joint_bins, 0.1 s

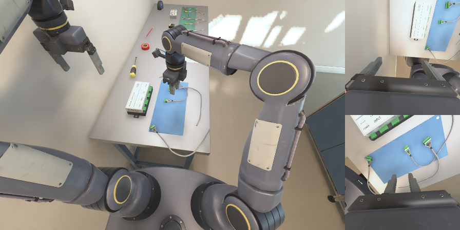R joints -27 46 17 70 -28 81 -19, 481 58 1006, 0 0 -100, 93 -37 0, 31. L joints 2 1 0 77 -20 101 -5, 375 346 1173, 0 0 -100, 0 -100 0, 110. Torso joints 471. Camera 42 11 1472, 54 7 -84, 13 -99 0

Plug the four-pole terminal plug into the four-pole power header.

129 135 130 123 125 127 114 72 128 128 128 128 128 128 128 255 128
